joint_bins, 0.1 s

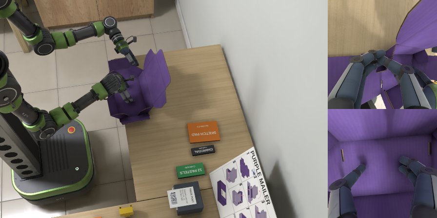R joints -23 2 95 30 -67 99, 530 -5 802, 38 -4 -93, 1 -100 5, 76, tips 0 -48 146, 12 46 147, -12 46 147. L joints 12 9 79 78 -85 68, 593 133 839, 40 -53 -75, -4 -82 56, 0, tips 0 -3 139, 12 -2 144, -12 -1 144. Torso joints 637. Base. Camera 432 -985 2434, 13 46 -88, 97 -24 2

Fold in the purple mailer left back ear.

128 128 128 128 128 128 171 128 128 128 128 128 128 128 128 128 119 125 132 123 140 128 0 128 128 128 128 128 128 128 128 128 128 128 128 128
